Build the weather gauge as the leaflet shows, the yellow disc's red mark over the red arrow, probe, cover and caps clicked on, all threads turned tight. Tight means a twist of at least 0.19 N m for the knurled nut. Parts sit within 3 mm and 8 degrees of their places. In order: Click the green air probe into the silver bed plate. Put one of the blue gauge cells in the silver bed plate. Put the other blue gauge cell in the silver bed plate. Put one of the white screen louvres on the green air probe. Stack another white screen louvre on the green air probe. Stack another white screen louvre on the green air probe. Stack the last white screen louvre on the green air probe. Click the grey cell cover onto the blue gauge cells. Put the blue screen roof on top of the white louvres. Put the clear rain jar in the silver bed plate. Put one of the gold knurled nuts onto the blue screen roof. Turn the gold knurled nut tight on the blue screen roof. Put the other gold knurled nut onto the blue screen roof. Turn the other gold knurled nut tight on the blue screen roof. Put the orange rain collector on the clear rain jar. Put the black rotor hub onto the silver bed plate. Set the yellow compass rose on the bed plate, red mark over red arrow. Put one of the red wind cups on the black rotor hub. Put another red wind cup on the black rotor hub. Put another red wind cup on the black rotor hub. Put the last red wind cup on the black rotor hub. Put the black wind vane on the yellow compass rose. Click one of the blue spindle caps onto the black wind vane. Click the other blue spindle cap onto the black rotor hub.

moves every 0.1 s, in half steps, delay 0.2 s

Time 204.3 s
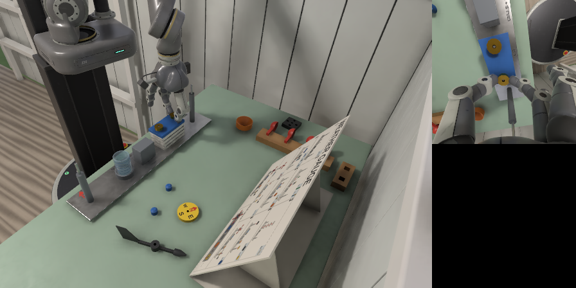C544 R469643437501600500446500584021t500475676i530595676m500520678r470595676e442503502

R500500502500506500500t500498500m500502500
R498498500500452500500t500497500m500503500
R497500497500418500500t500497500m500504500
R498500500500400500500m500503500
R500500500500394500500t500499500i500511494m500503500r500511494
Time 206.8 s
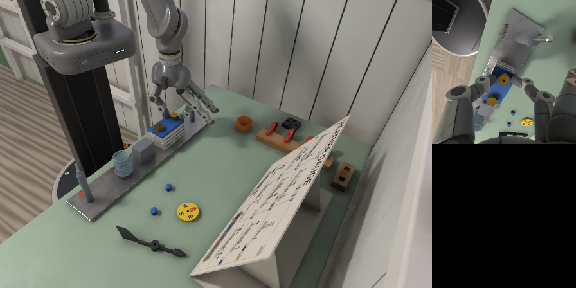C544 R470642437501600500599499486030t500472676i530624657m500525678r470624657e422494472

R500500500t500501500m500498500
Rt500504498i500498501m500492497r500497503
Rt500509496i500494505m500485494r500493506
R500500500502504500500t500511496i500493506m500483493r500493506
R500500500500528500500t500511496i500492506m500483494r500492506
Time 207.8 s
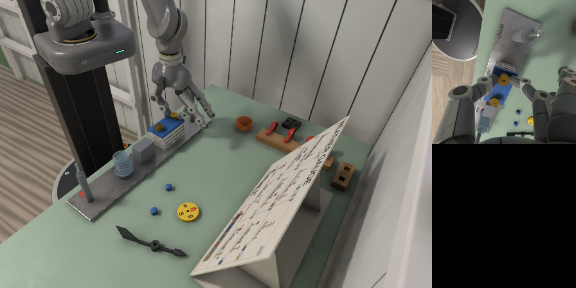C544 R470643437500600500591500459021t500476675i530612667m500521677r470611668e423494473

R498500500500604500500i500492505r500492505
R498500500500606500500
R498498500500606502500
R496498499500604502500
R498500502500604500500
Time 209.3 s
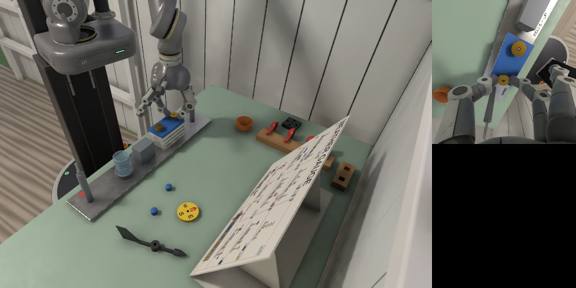C544 R469643437499600501407499536021t500476675i530599675m500520677r470600675e440501497

R500500502500602502500t500509497m500488496
R500500502500584500500t500504499m500495499
R500498502500558500500t500499500m500501500e533542548
R500500502500506500500t500498500m500502500
R500500502498454500500t500497500m500503500
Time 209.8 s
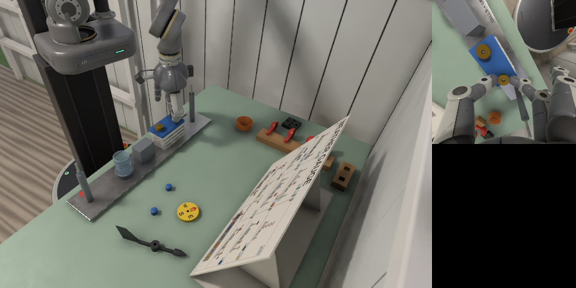C544 R469642437500600501471499596022t500475676i530599675m500521678r470600675e449510509

R497500497500420500500m500503500
R497500497500400500500
R500500500500394500500
R500500500500396500500i500511493m500502500r500511493e458462446
R500498500500396498500i500515491r500518488
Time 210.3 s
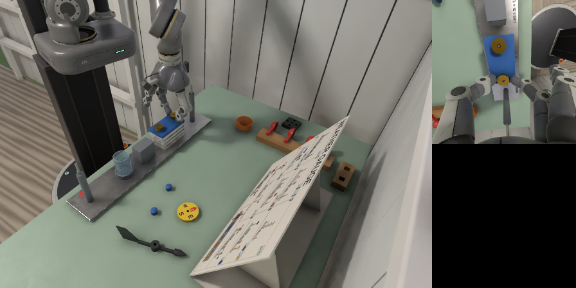C544 R469643437500600500421500562029t500472676i530599675m500524678r470600675e446507506

R500498498500394498500i500515491r500515490
R500500500500394500500i500513491m500501500r500513490
R500500500500396500500r500509493
R500498498500396500500i500509492r500507494
R500498498502396500500r500505496
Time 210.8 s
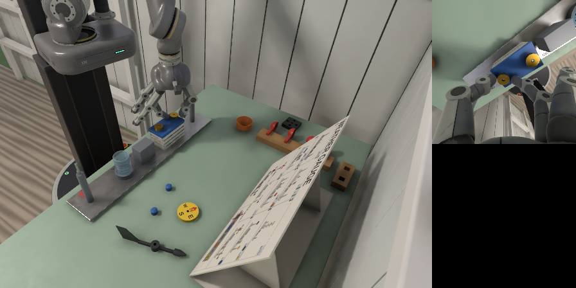C544 R469643437500600500407500464031t500472676i530616664m500526678r470618662e436499493

R500500500502396500500i500505496
R500500500500396500500i500505496
R500500500500396498500i500505496
R500500500502398498500
R500500500502398500500
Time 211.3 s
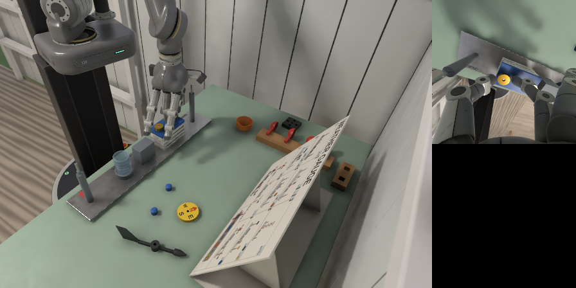C544 R470643437500600500483500402031t500472676i530623659m500526678r470625657e430496483

R502498500500396500500
R502498500500394500500
R500500500500396500500
R500500500500396500500
R500500500502398500500t500503500m500497500
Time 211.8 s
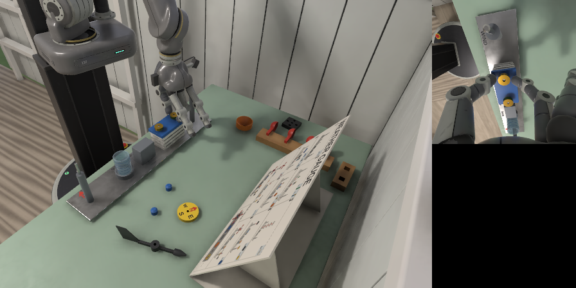C544 R470642437500600500575500434031t500472676i530625657m500526678r470625657e425494476

R500500500502416500500t500505500m500495500
R500500500500440498500
R500500500500466498500t500505500m500495500
Rt500501500m500498500
Rt500504499i500498502m500493498r500498501
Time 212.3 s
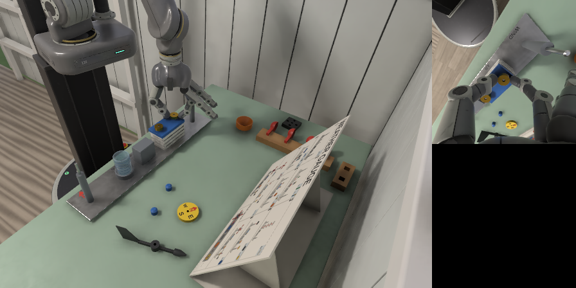C544 R470643437500600500600500506024t500475676i530625657m500522678r470625657e422494471

R500500500t500508497i500494505m500487495r500494505
R500500500500504500500t500512496i500493506m500482493r500493506
R500500500500528500500i500493506r500492506e510500512
R500498500500558500500t500512496i500492506r500492506
R500498500500582500500i500492506m500483494r500492506
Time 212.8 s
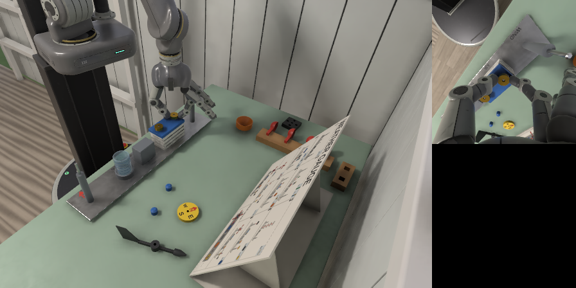C544 R470643437500600501600500504021t500476676i530619662m500521678r470619662e422494470

R498500500500598500500i500492506r500492505
R498500500500604500500i500492505r500492505
R498498500500604500500r500492505
R498498500500604500500i500497502r500492505
R498500500500604502500i500495502r500492505
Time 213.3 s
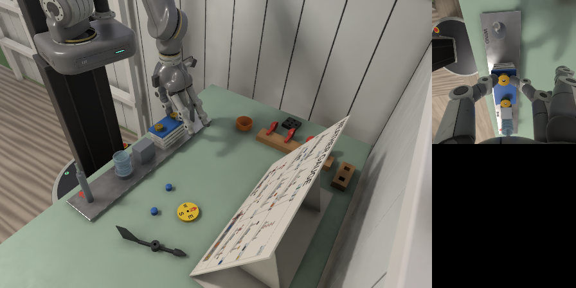C544 R470643437500600500567500426021t500476676i530607670m500521678r470607670e425494476

R498500500500604502500
R498498500500604500500
R496498501500604500500i500495503r500499500
R498500502500606500500i500493503e521508535
R498500502498606500500
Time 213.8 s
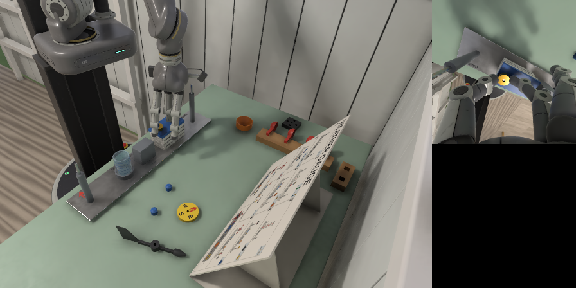C544 R470643437500600500472500404021t500476676i530601673m500521678r470598675e429495482

R498498502498604500500i500497501r500498501
R498498502500604500500
R498500502500604500500
R498500502500604500500
R497498503500604500500
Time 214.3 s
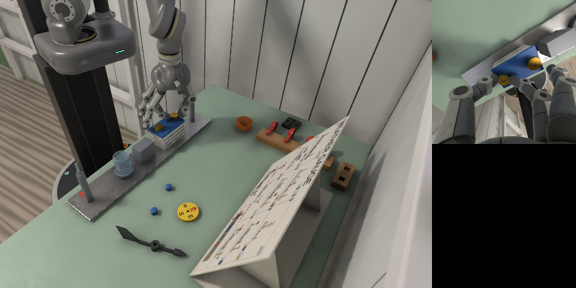C544 R470643437500600500403500474021t500476676i530595676m500521678r470596676e435498492

R497498503500604500500
R499500504500604500500
R500500502502604500500
R500498502502602500500t500510497m500487495
R500498502500584502500t500504499m500495498
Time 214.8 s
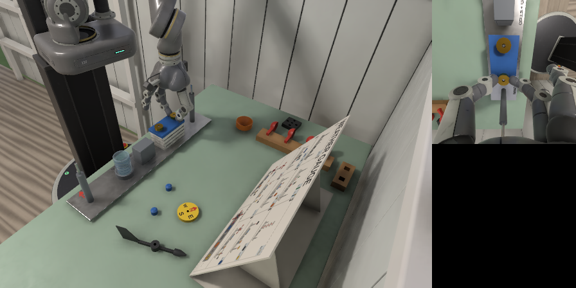C544 R469643437500600500428500569021t500476676i530595676m500520678r470596676e444505504

R500498502500558502500t500499500m500501500e530540543
R500498500500506500500t500498500m500502500e517524524
R500500500500454498500t500497500m500503500e493490492
R498500500500420500500t500497500m500504500
R498500500500400500500m500503500
